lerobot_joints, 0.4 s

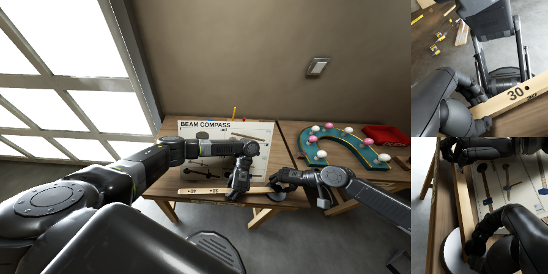R joints 67 49 -92 94 101 -44 -49, 426 -158 57, -1 -1 -100, 15 99 -1, 23, tips 14 29 124, 23 66 125, 6 67 125, -10 41 57, -21 40 52. L joints 56 11 -78 71 93 -102 -90, 330 41 38, -13 25 -96, 91 42 -1, 18, tips 16 -30 124, 24 -63 125, 5 -63 125, -10 -43 56, -22 -42 51. Torso joints 385. Base. Head 25 47. Camera 64 32 657, 62 29 -73, 42 -91 0
{"right_j1.pos": 66.7, "right_j2.pos": 49.4, "right_j3.pos": -92.2, "right_j4.pos": 94.4, "right_j5.pos": 100.6, "right_j6.pos": -43.7, "right_j7.pos": -48.7, "right_grip.pos": 24, "right_thumb_x.pos": 14.2, "right_thumb_y.pos": 28.5, "right_thumb_z.pos": 123.7, "right_index_x.pos": 23.3, "right_index_y.pos": 66.4, "right_index_z.pos": 125.2, "right_middle_x.pos": 6.4, "right_middle_y.pos": 66.7, "right_middle_z.pos": 125.2, "right_ring_x.pos": -9.7, "right_ring_y.pos": 41.1, "right_ring_z.pos": 57.4, "right_little_x.pos": -21.1, "right_little_y.pos": 39.8, "right_little_z.pos": 52.1, "left_j1.pos": 55.6, "left_j2.pos": 11.5, "left_j3.pos": -77.6, "left_j4.pos": 71.1, "left_j5.pos": 92.9, "left_j6.pos": -102.1, "left_j7.pos": -90.5, "left_grip.pos": 19, "left_thumb_x.pos": 15.5, "left_thumb_y.pos": -29.7, "left_thumb_z.pos": 124.1, "left_index_x.pos": 24.1, "left_index_y.pos": -63.3, "left_index_z.pos": 124.7, "left_middle_x.pos": 5.5, "left_middle_y.pos": -62.8, "left_middle_z.pos": 124.9, "left_ring_x.pos": -10.2, "left_ring_y.pos": -42.9, "left_ring_z.pos": 56.2, "left_little_x.pos": -22.2, "left_little_y.pos": -42.0, "left_little_z.pos": 51.2, "t1.pos": 385.1, "forward.pos": 0.0, "left.pos": 0.0, "turn_left.pos": 0.0, "pan.pos": 25.0, "tilt.pos": 47.1}

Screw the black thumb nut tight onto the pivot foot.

{"right_j1.pos": 56.8, "right_j2.pos": 53.4, "right_j3.pos": -83.9, "right_j4.pos": 107.4, "right_j5.pos": 57.3, "right_j6.pos": -40.1, "right_j7.pos": 11.5, "right_grip.pos": 8, "right_thumb_x.pos": 20.1, "right_thumb_y.pos": 60.4, "right_thumb_z.pos": 110.7, "right_index_x.pos": 21.0, "right_index_y.pos": 49.8, "right_index_z.pos": 119.9, "right_middle_x.pos": 5.6, "right_middle_y.pos": 49.5, "right_middle_z.pos": 117.9, "right_ring_x.pos": -10.6, "right_ring_y.pos": 42.7, "right_ring_z.pos": 55.9, "right_little_x.pos": -21.1, "right_little_y.pos": 40.8, "right_little_z.pos": 51.2, "left_j1.pos": 55.7, "left_j2.pos": 11.4, "left_j3.pos": -77.6, "left_j4.pos": 71.0, "left_j5.pos": 92.9, "left_j6.pos": -102.1, "left_j7.pos": -90.4, "left_grip.pos": 4, "left_thumb_x.pos": 19.0, "left_thumb_y.pos": -54.6, "left_thumb_z.pos": 115.1, "left_index_x.pos": 22.5, "left_index_y.pos": -52.2, "left_index_z.pos": 120.8, "left_middle_x.pos": 5.1, "left_middle_y.pos": -51.9, "left_middle_z.pos": 120.1, "left_ring_x.pos": -10.6, "left_ring_y.pos": -42.4, "left_ring_z.pos": 55.9, "left_little_x.pos": -21.8, "left_little_y.pos": -42.1, "left_little_z.pos": 51.2, "t1.pos": 384.9, "forward.pos": 0.0, "left.pos": 0.0, "turn_left.pos": 0.0, "pan.pos": 25.0, "tilt.pos": 47.1}
